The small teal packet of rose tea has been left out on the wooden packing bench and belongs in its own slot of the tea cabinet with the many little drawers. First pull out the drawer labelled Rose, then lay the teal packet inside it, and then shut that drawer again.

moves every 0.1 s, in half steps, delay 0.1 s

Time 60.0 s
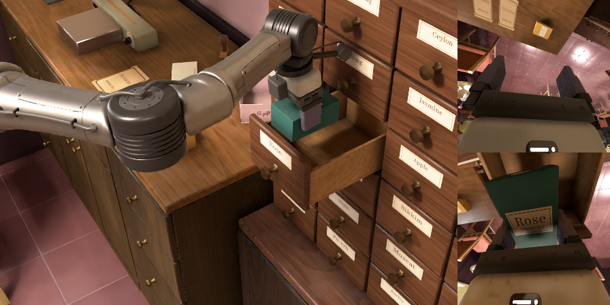C540 R526680487509599506553500415069e467632425 L449644614500600500567500425094e368610619

R514570488e502512502
R504572499e505516507
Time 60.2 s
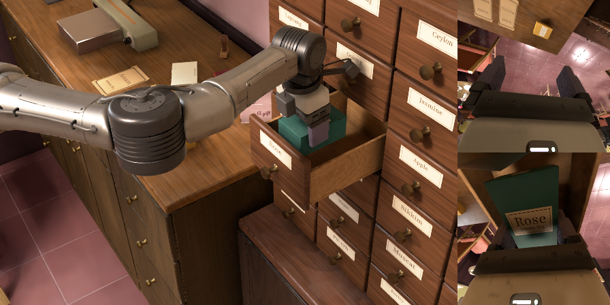C540 R529687484509599505553500415069e467634424 L449644614500600500567500426094e368610619

R500562502e503510507
R500544502
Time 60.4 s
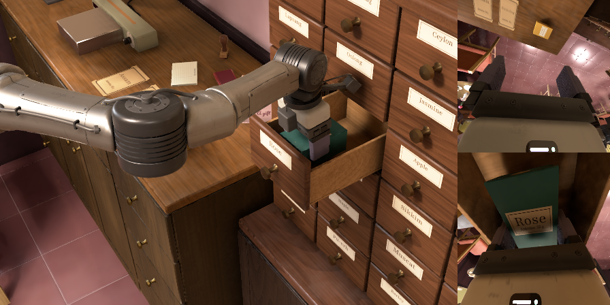C540 R529695484509599505553500415069e467636425 L449644614500600500567500426094e368610619

R502532500
R500526498500500500517
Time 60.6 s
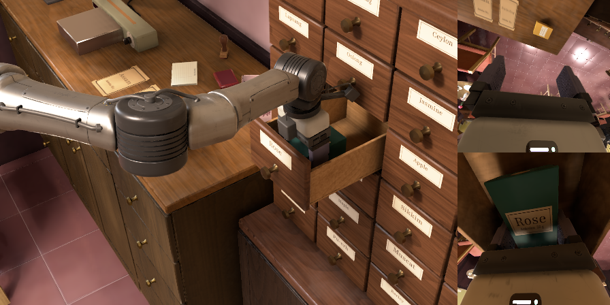C540 R529699485509599505553500415069e468636426 L449644614500600500567500426094e368610619

R498516498
hold
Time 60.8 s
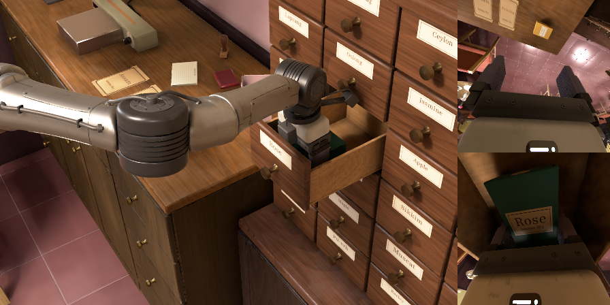C540 R529701484509599505553500415069e468637426 L449644614500600500567500425094e368610619

hold
hold
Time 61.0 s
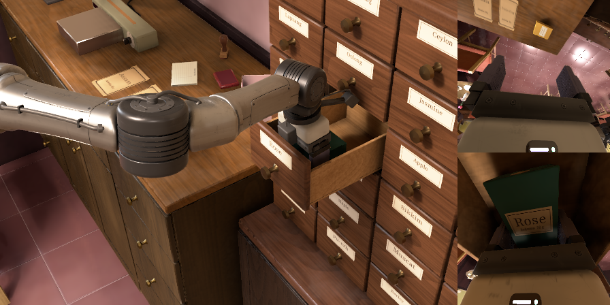C540 R529702484509599505553500415077e468637426 L449644614500600500567500425094e368610619

hold
hold
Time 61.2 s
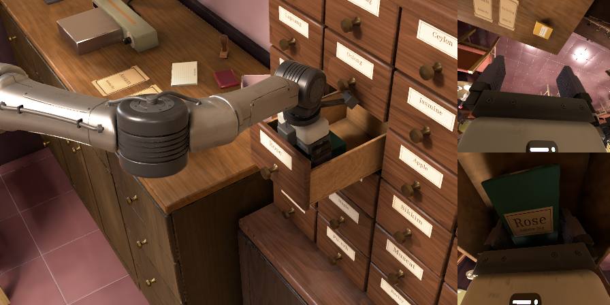C540 R529702484509599505553500415086e468637426 L449644614500600500567500425094e368610619

hold
R500484500
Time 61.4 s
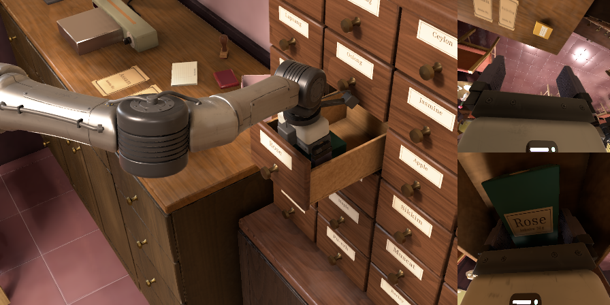C540 R529702484509599505553500415086e468637426 L449644614500600500567500426094e368610619

R500464500502500498500
R500440500503500496500
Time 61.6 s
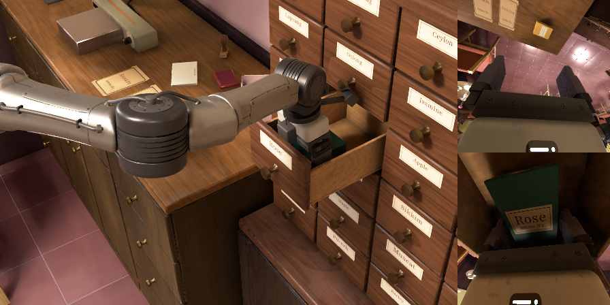C540 R529700484509599506553500415086e468637426 L449644614500600500567500426094e368610619

R500420500503500494500
R496406497505500493500
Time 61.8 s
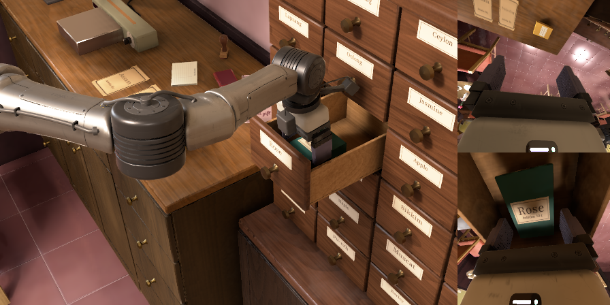C540 R529692484511599507553500415086e467636424 L449644614500600500567500426094e368610619

R485406492507500491460
R461430476508500485460
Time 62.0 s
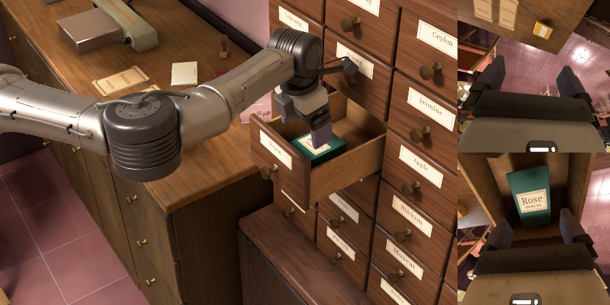C540 R528682484514599509553500415086e465634422 L449644614500600500567500426094e368610619

R437458460511500481460
R421486450513500480500
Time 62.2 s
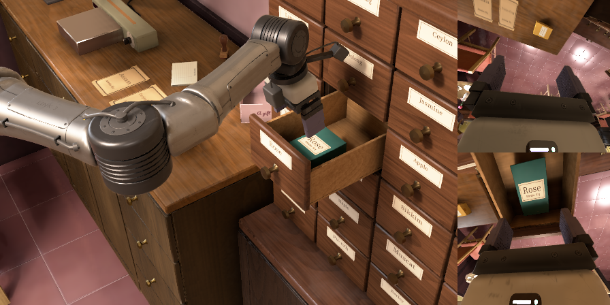C540 R523675481521597512553499415083e461634416 L449644614500600500567500426094e368610619

R419504449515500480460
R422524452515500478460e407554417
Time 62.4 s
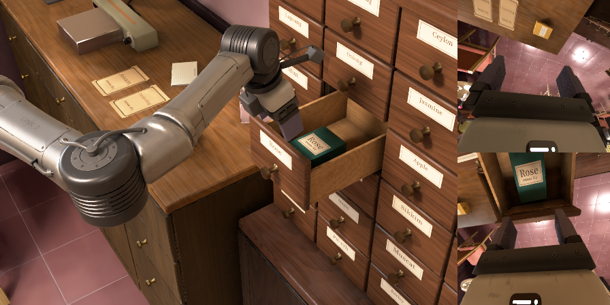C540 R516673476527595516553499415070e453638405 L449644614500600500567500425094e368610619

R430542457513500478460
R446568470513500480460
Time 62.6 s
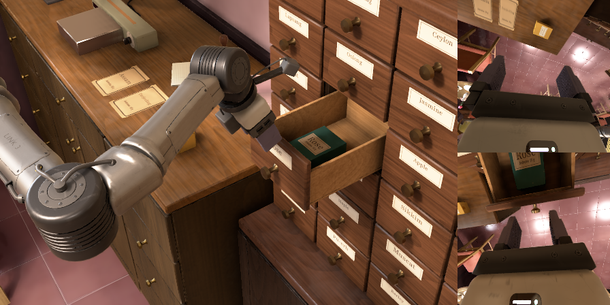C540 R506677470537590523553500415047e443644396 L449644614500600500567500425094e368610619

R465584479513500482460
R485584490510500485466e461520480
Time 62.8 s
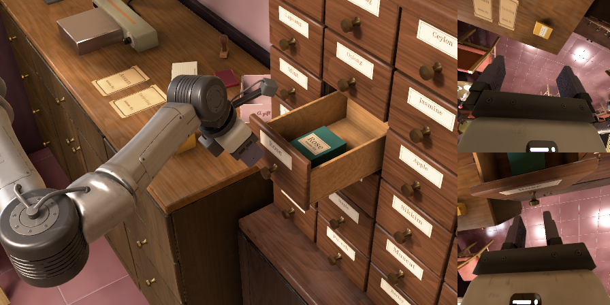C540 R500685467544586527553500415029e434649390 L449644614500600500567500426094e368610619

R498578498505500491500e487510494
R507560505e506502503
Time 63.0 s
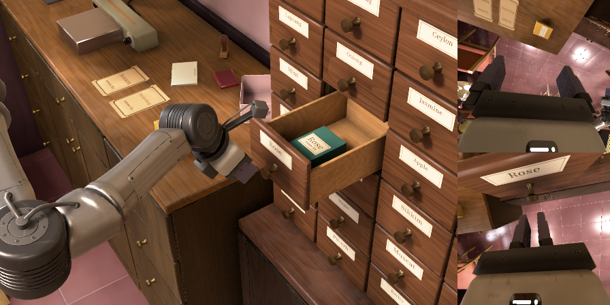C540 R499694466548583530553500415011e429651387 L449644614500600500567500426094e368610619

R509540505e511500506
R506520503e508498503
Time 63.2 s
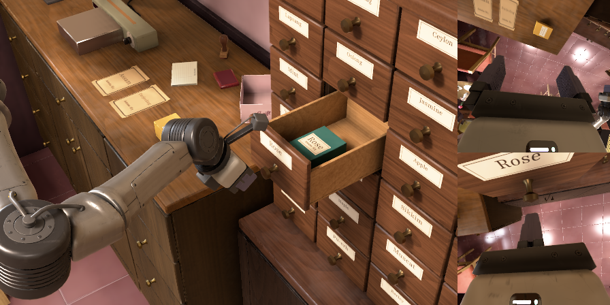C540 R500700467549582530553500415000e429651387 L449644614500600500567500426094e368610619

hold
hold
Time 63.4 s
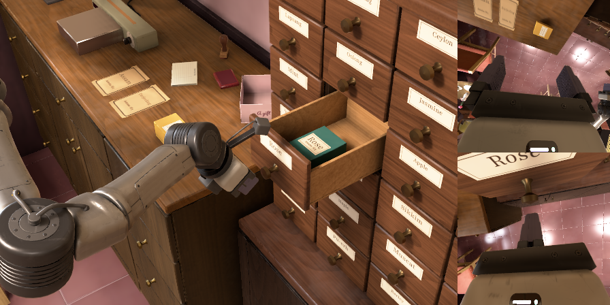C540 R500702467549582530553500415000e430651388 L449644614500600500567500426094e368610619

hold
hold
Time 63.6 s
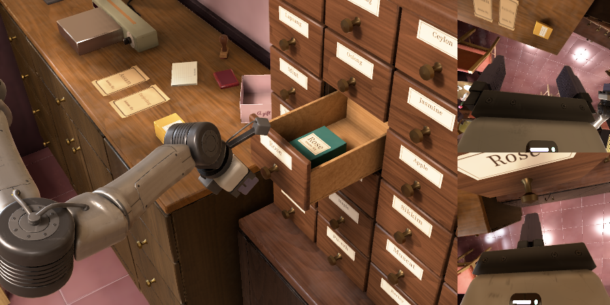C540 R500702467549582530553500415000e430651388 L449644614500600500567500426094e368610619

R513498508
R526498516
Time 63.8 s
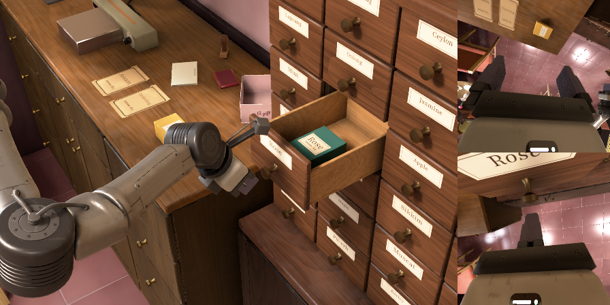C540 R501702467549582530553500415000e430651388 L449644614500600500567500425094e368610619

R541500524
R550500530
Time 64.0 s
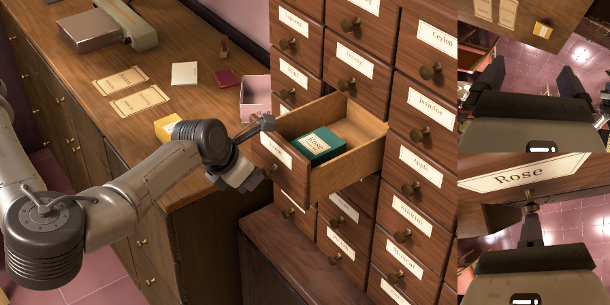C540 R504701469549582530553500415000e434650389 L449644614500600500567500426094e368610619

R561500538
R568500543
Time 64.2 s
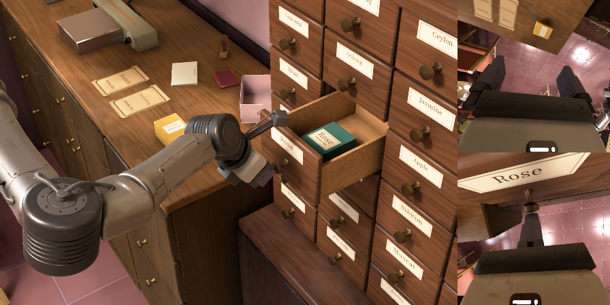C540 R510702473548582530553500415000e439648393 L449644614500600500567500426094e368610619

R572500547
R572500547
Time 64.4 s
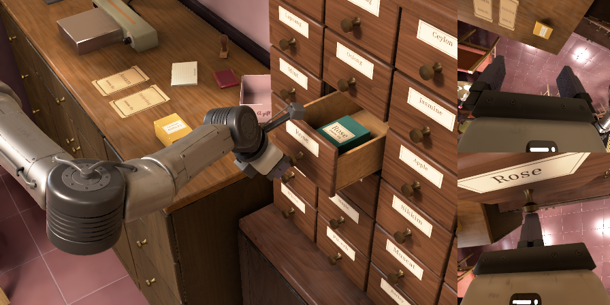C540 R516702476548582530553500415000e447644399 L449644614500600500567500426094e368610619

R572498545
R568498543
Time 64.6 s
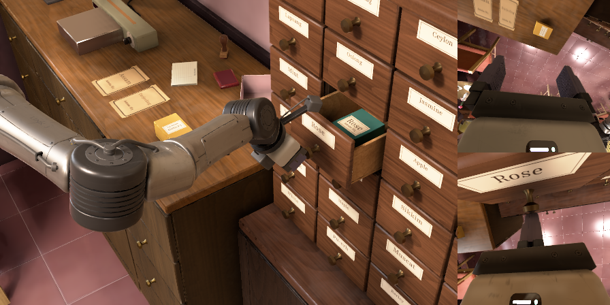C540 R526702483548582530553500415000e454641406 L449644614500600500567500426094e368610619

R557498537
R544498529
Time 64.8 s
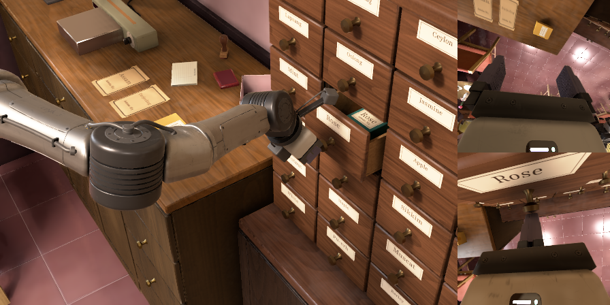C540 R532702487548582530553500415000e460639413 L449644614500600500567500426094e368610619

R532500519
R522500513
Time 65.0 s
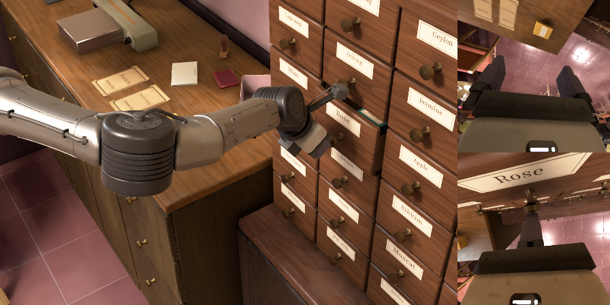C540 R538701490548582530553500415000e463638418 L449644614500600500567500426094e368610619

R519500511
R517500511
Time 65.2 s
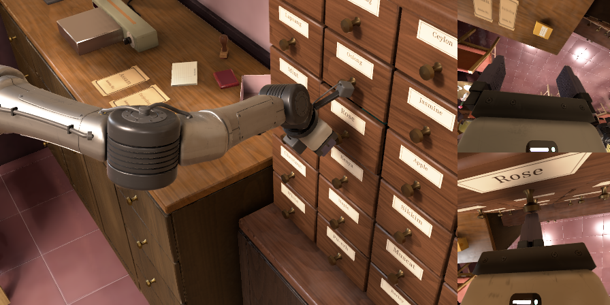C540 R540702492548582530553500415000e465638421 L449644614500600500567500426094e368610619

R509500505
hold
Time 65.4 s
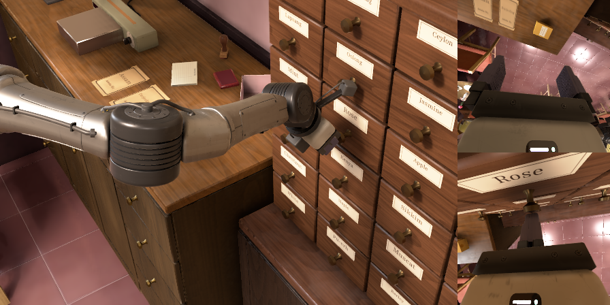C540 R541702492548582530553500415000e466638422 L449644613500600500567500425094e368610619

hold
R495496495502500498540
